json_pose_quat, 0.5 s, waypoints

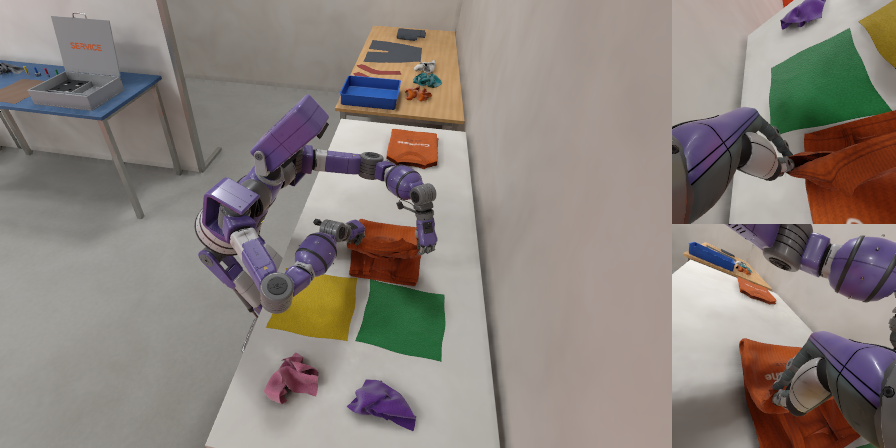R 389 72 928, -6 27 -96, 38 90 23, 0, tips 15 35 124, 21 49 125, 3 48 126, -13 47 122. L 643 133 928, -6 26 -96, -57 78 25, 0, tips 19 -47 123, 22 -60 125, 2 -47 125, -13 -49 122. Base. Camera 763 -959 1956, -30 69 -66, 91 41 2
{"right": {"position": [0.389, 0.072, 0.928], "rotation": [0.057, -0.186, -0.973, -0.127], "gripper": 0.000, "thumb": [0.015, 0.035, 0.124], "index": [0.021, 0.049, 0.125], "middle": [0.003, 0.048, 0.126], "ring": [-0.013, 0.047, 0.122]}, "left": {"position": [0.643, 0.133, 0.928], "rotation": [0.011, -0.301, 0.944, 0.135], "gripper": 0.000, "thumb": [0.019, -0.047, 0.123], "index": [0.022, -0.060, 0.125], "middle": [0.002, -0.047, 0.125], "ring": [-0.013, -0.049, 0.122]}, "base": [0.000, 0.000, 0.000]}

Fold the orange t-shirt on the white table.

{"right": {"position": [0.391, 0.064, 0.916], "gripper": 0.001, "thumb": [0.020, 0.069, 0.107], "index": [0.018, 0.027, 0.114], "middle": [0.005, 0.036, 0.119]}, "left": {"position": [0.645, 0.123, 0.916], "gripper": 0.001, "thumb": [0.020, -0.079, 0.104], "index": [0.020, -0.041, 0.117], "middle": [0.006, -0.036, 0.119]}, "base": [0.000, -0.001, 0.000]}
